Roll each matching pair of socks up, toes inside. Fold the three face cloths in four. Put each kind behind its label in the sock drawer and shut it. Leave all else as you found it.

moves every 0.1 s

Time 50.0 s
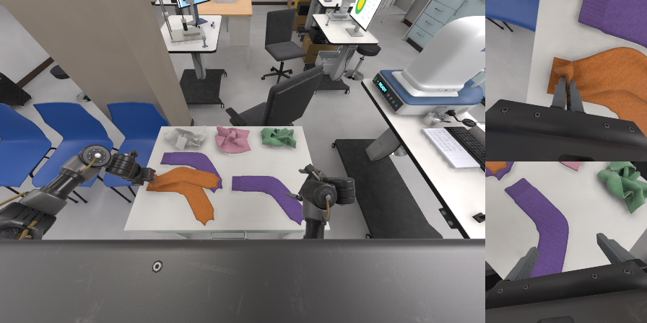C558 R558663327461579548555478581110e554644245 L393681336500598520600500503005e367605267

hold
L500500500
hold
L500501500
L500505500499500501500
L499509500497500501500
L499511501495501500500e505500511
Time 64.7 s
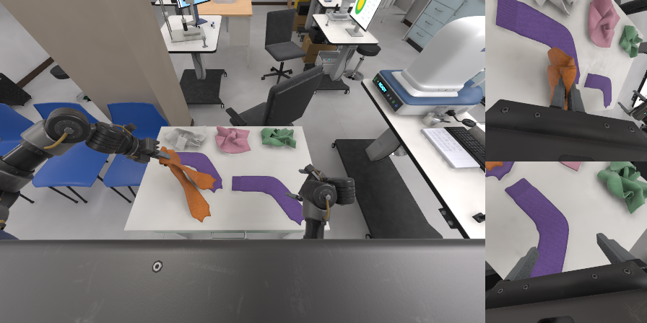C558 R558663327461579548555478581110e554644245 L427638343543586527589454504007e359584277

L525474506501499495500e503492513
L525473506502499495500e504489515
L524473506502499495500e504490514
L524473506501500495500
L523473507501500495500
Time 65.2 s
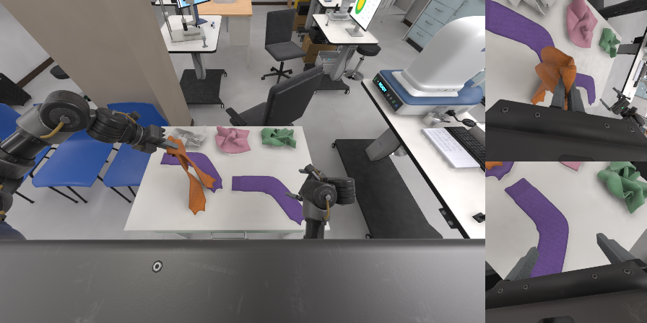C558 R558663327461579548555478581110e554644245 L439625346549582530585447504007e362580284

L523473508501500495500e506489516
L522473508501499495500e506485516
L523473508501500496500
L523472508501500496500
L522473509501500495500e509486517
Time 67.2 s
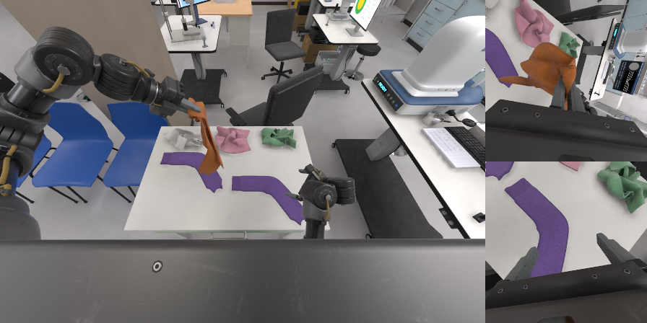C558 R558663327461579548555478581110e554644245 L466593358562571534574433503007e375566306

hold
hold
hold
hold
hold
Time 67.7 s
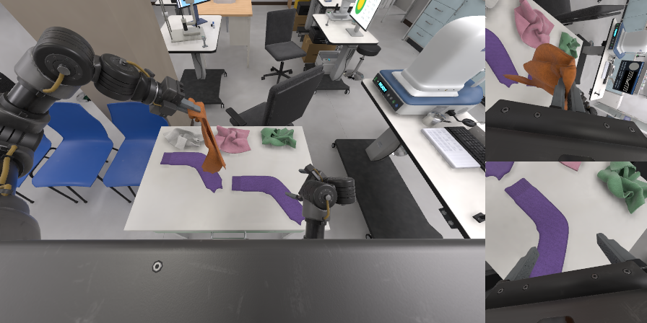C558 R558663327461579548555478581110e554644245 L466593358562571534574433503007e375567306

hold
hold
hold
hold
hold
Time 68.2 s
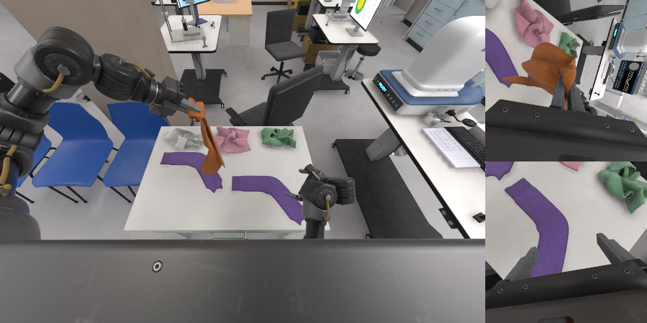C558 R558663327461579548555478581110e554644245 L466593358562571534574433503007e375567306

hold
hold
hold
hold
hold
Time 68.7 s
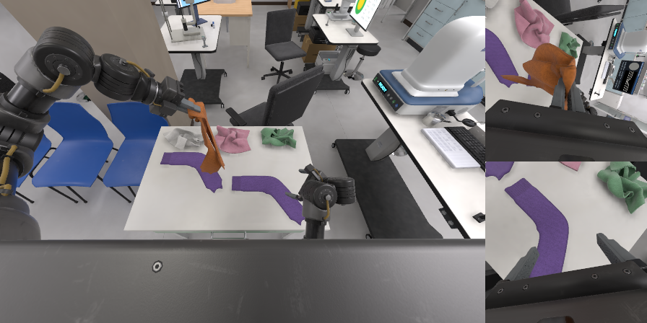C558 R558663327461579548555478581110e554644245 L466593358562571534574433503007e375567306

hold
hold
hold
hold
hold
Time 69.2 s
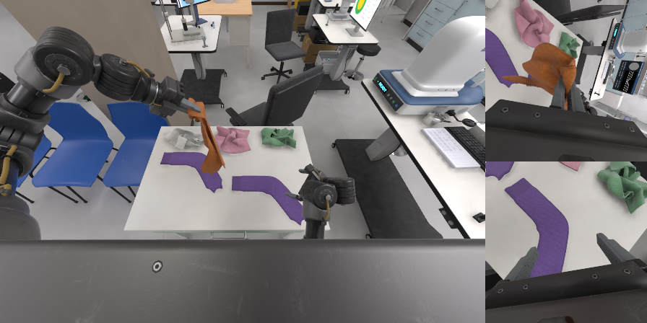C558 R558663327461579548555478581110e554644245 L466593358562571534574433503007e375567306

hold
hold
hold
hold
hold
hold
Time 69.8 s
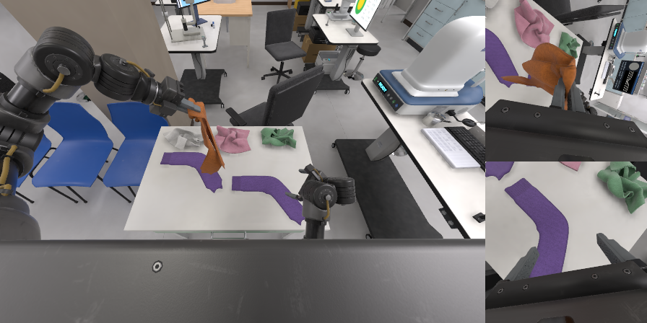C558 R558663327461579548555478581110e554644245 L466593358562571534574433503007e375567306

hold
hold
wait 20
R501500500499501500500
R502501500499502500500
R503501499498504500500
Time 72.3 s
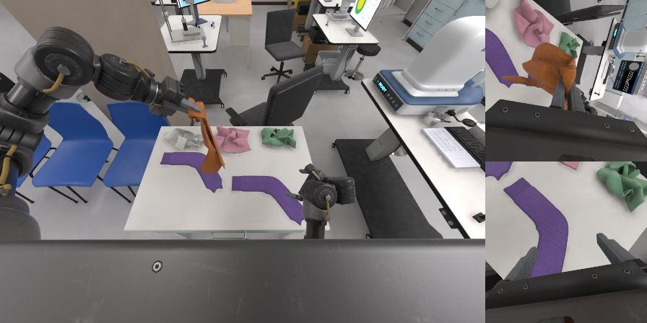C558 R559663327462579548556479580110e555644245 L466593358562571534574433503007e375567306

R503502499497505501500
R504502499497506501500e500499498
R506503500496508501500e499499498
R507503500495510501500e501500496
R508503500495512501500e504501496
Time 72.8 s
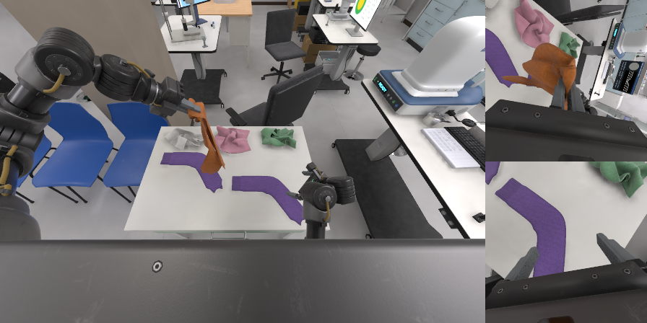C558 R561664327467582547567486573110e555644244 L466593358562571534574433503007e375567306

R509502500495513501500e504501495
R509502500495514501500e504500495
R509503500495516502500e504501494
R510502500496517502500e505501494
R511502501496519502500e505501493
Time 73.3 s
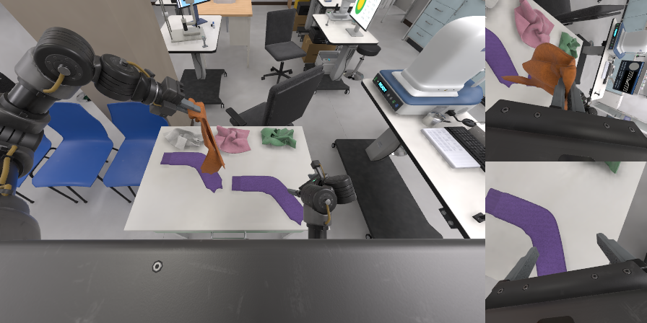C558 R566665327477585547584493553110e558645241 L466593358562571534574433503007e375567306

R511501502496520502500e506500493
R510500503497521503500e506500493
R510499504499522504500e506501493
R510498504500523504500e505501492
R509497505501523505500e506501492
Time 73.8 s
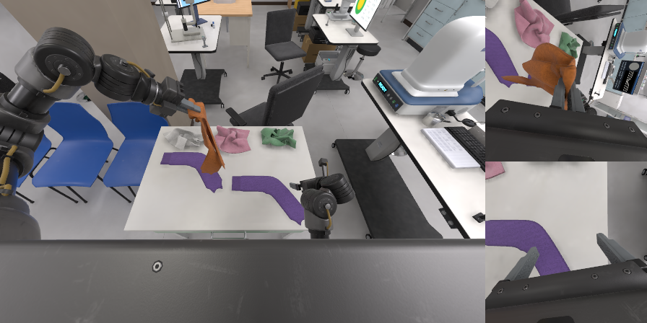C558 R571666329489586550597499523110e561645238 L466593358562571534574433503007e375567306

R508496506502524506500e506500492
R506496506504524507500e506500492
R505495507505524508500e506500490
R503493508506524509500e506500490
R501492508508524511500e507499490
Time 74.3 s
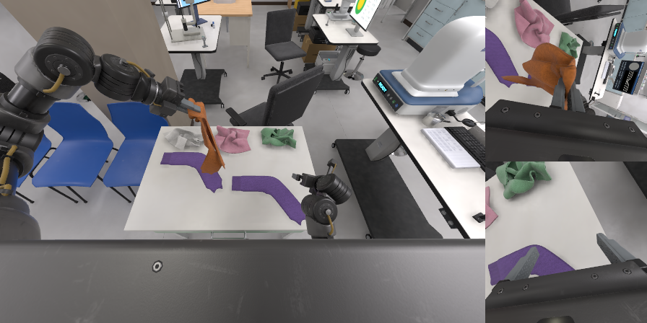C558 R574663333502582558597513479110e566645233 L466593358562571534574433503007e375567306

R498491508509523512500e505499490
R496490508510523514500e506499490
R493489509510522516500e507499490
R491489508511520517500e507499489
R489489507511519518500e508499489
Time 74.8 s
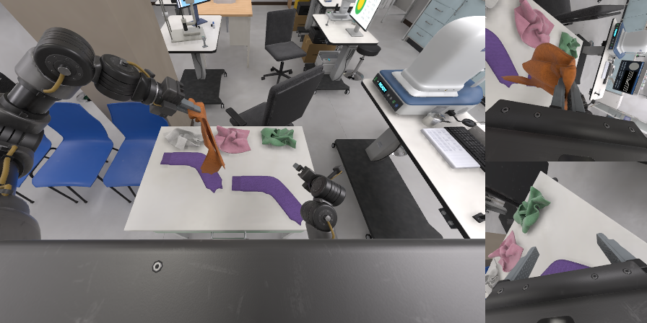C558 R571659337506572569576542450110e569645229 L466593358562571534574433503007e375567306

R486488507511518520500e509499489
R483488506511516522500e510498489
R482489505511514522500e511498489
R480490503510513523500e511498490
R479490502509512525500
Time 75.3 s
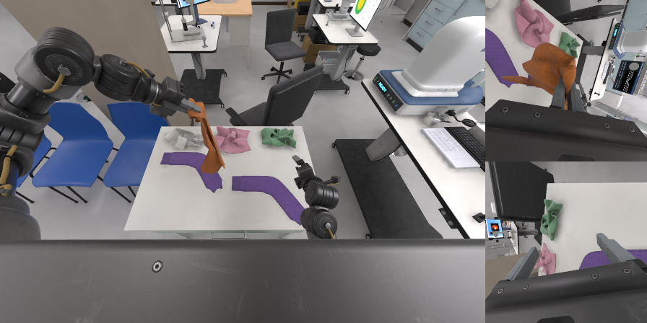C558 R563653339500561580539573444110e573644224 L466593358562571534574433503007e375567306

R477490501508511526500
R476490500508509527500
R474490499507508527500
R474490498506506526500
R473489498505504526500
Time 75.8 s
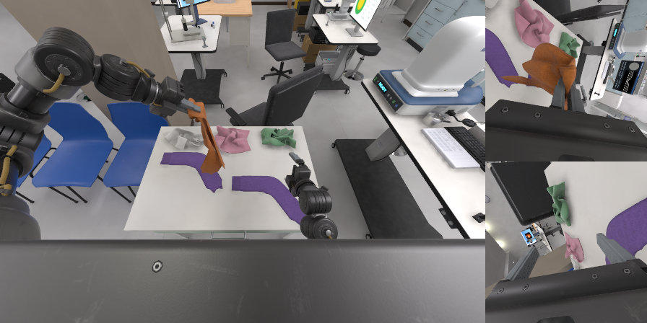C558 R550648339487549586495587450110e577643220 L466593358562571534574433503007e375567306

R471488498504502526500
R469488499504500526500e508499498
R468487499504499524500e505499499
R466486499504497523500e506499501
R464484498504495523500e508500505
